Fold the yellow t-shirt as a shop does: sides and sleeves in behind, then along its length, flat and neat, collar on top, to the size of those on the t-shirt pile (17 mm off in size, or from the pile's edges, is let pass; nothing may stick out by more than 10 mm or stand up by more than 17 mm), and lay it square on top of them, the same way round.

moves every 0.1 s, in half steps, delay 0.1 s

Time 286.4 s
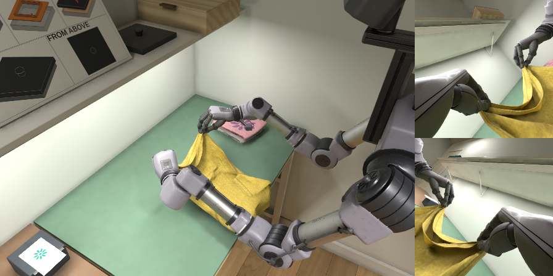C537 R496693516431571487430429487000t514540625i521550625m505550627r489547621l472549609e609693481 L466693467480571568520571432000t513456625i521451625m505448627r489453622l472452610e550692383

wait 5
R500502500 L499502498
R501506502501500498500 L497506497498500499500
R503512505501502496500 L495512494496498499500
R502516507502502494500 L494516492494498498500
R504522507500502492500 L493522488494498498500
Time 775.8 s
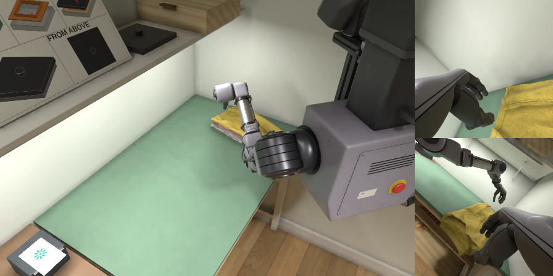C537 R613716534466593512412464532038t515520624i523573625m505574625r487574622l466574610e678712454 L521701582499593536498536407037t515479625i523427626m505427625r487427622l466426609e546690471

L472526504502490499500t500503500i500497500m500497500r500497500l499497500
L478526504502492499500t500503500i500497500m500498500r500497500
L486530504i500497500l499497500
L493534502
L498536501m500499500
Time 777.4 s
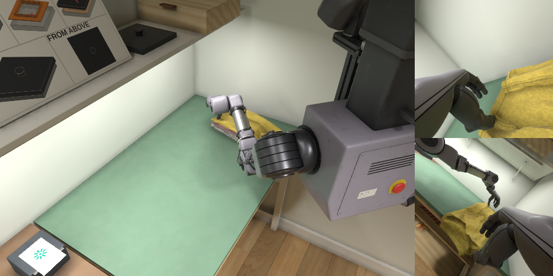C537 R613716534466593512412464532038t515520624i523573625m505574625r487574622l466574610e678712454 L514715584497593537506537407047t515484624i523423625m505423625r487423622l466422609e543692469

L502510513
L502510513t501499500
L502510513
L504510514t501498500
L503510509
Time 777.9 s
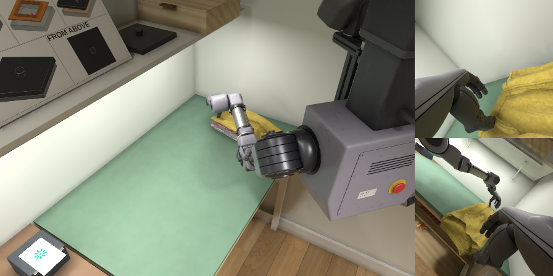C537 R613716534466593512412464532038t515520624i523573625m505574625r487574622l466574610e678712454 L514715587497593537506537407048t514485624i523423625m505423625r487423622l466422609e542689471

L504510507
Lt502497501
hold
Lt502497501
Lt502497500
Lt502497500
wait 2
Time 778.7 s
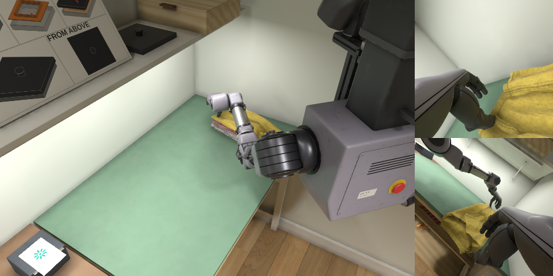C537 R613716534466593512412464532038t515520624i523573625m505574625r487574622l466574610e678712454 L514715588497593537505537407046t515483625i523423625m505423625r487423622l466422609e542688472

L502506501
L502502501t501498500
L504494501
L504486501
L502480501m500501500
L504476499t499501500
L510476501500502500500i500501500r500501500l500501500
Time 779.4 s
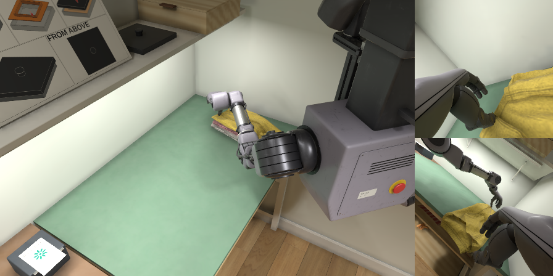C537 R614716534466593512412464532038t515520624i523573625m505574625r487574622l466574610e678712454 L515713588498593537505537407044t516482625i523423625m505423625r487423622l466422609e542688473

L524478503500508500500
L541478504500514500500t499500500i500500501m500501500
L553482503500516500500t500499500i500501500r500501500l500501500
L559488505500516500500
L561496506500516500500m500501500r500501500l500501500
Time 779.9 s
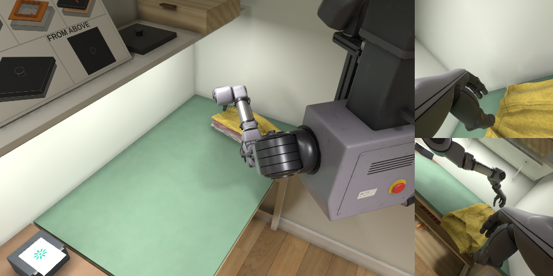C537 R613716534466593512412464532038t515520624i523573625m505574625r487574622l466574610e678712454 L523707589501593537498537407044t515482625i523423626m505424625r487424622l466423609e545686474

L563502504500516500500
L565508505500514500500t500499500i500501500m500501500r500501500l500501500
L567510507501514498500
L557512506500512500500
L534514504500506500500
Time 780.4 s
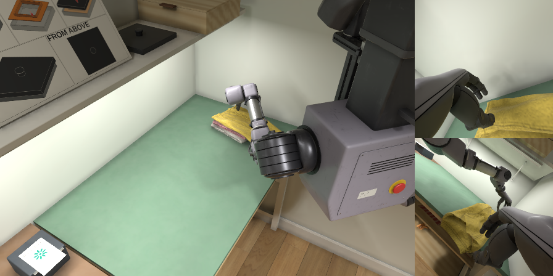C537 R614716534466593512412464532038t515520624i523573625m505574625r487574622l466574610e678712454 L541708591506593537484537409041t515481625i523425625m505425625r487425622l466425609e553685474

L518516501
L508518500
L504518501
L502518501
L500518500
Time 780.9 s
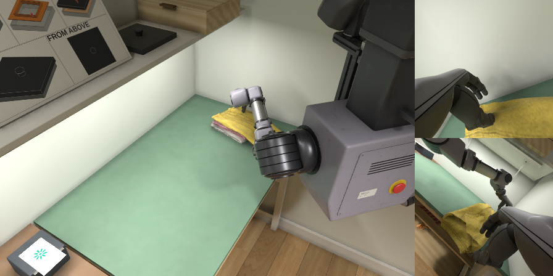C537 R614716534466593512412464532038t515520624i523573625m505574625r487574622l466574610e678712454 L546712591507593537482537409041t515481625i523426625m505425625r487425622l466425609e555685474

L500516500
L500512500
L500506500500502500500
L500504500
hold
